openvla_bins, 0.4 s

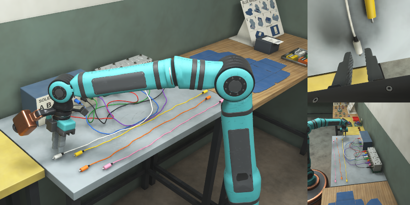R -336 157 1355, -18 91 37, 72 38 -58, 22. Camera 865, 6 -87 -49

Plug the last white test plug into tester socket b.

127 139 136 127 126 128 52
